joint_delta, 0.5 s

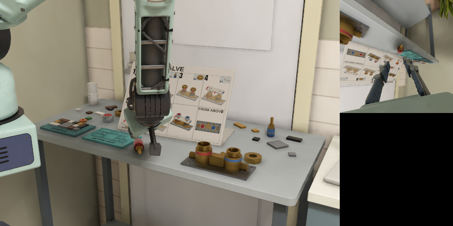R joints 59 56 35 134 80 29 -22, 422 79 98, 39 75 -53, -91 25 -32, 46. Torso joints 363. Base. Camera -54 -721 450, 54 78 -31, 82 -57 -1

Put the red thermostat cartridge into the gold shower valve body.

R511715440400434657581500 B500500500
